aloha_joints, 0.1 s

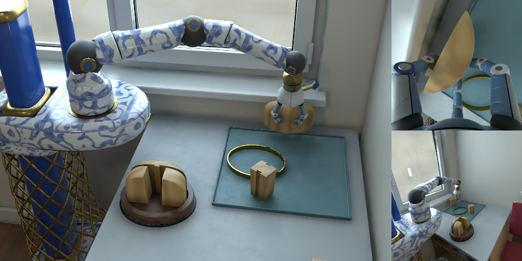R joints -29 79 -50 46 69 73 78, 681 205 116, 0 27 -96, 1 -96 -27, 60, tips 0 -47 146, 27 19 145, -27 19 145. Torso joints 580. Base. Camera 663 -1321 1112, -16 80 -57, 98 18 -2
[-0.514, 1.377, -0.870, 0.806, 1.204, 1.280, 1.362, 0.42, 0.000, -0.047, 0.146, 0.027, 0.019, 0.145, -0.027, 0.019, 0.145, 0.580, 0.000, 0.000, 0.000]

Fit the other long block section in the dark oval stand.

[-0.551, 1.298, -0.870, 0.970, 1.198, 1.265, 1.271, 0.31, 0.000, -0.020, 0.139, 0.020, -0.003, 0.138, -0.021, -0.002, 0.139, 0.580, 0.000, 0.000, 0.000]
